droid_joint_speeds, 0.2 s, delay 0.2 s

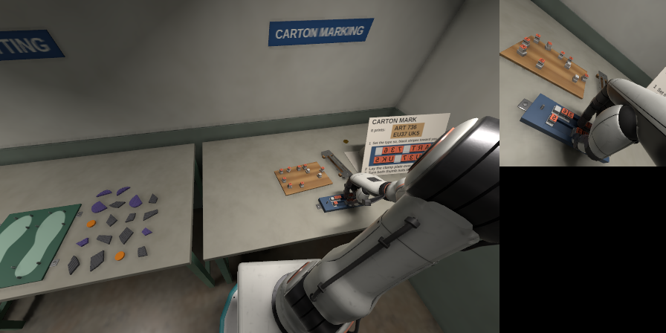R joints 57 12 128 54 43 -125, 424 -314 46, 4 -1 -100, 100 6 4, 4, tips 21 48 176, 22 86 178, 9 61 100, -14 58 89, -31 56 81. Torso joints 463. Base. Camera 20 151 729, 67 -3 -74, -5 -100 0

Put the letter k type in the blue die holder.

[0.00, -0.10, -0.03, -0.18, 0.08, 0.15, 0.96, 0.000, -0.008, 0.000, 0.001, 0.008, 0.000, 0.000, 0.000, 0.000, 0.001, 0.000, 0.008, 0.000, 0.000, 0.000, 0.000, 0.000, 0.000, 0.00]
